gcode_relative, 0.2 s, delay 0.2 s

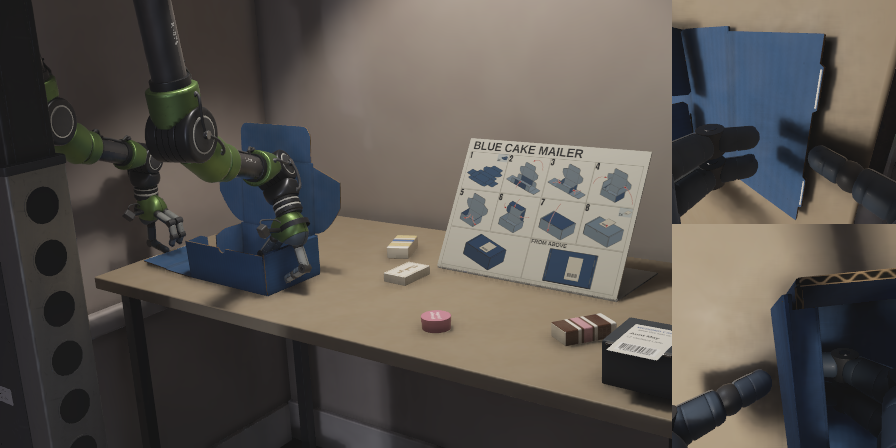R 389 -172 801, -18 15 -97, 6 99 14, 18, tips 0 -17 128, 12 17 130, -12 18 131. L 444 242 800, -2 -56 -83, 4 83 -56, 34, tips 0 26 130, 12 -25 131, -12 -25 131. Base. Camera -941 -1448 1423, 74 62 -26, 62 -78 -7

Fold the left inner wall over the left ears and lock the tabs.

T1 G91 G1 X0.0 Y0.0 Z0.0 A0.0 B0.0 C0.0 S20.5
T2 G91 G1 X0.0 Y0.0 Z0.0 A0.0 B0.0 C0.0 S33.8
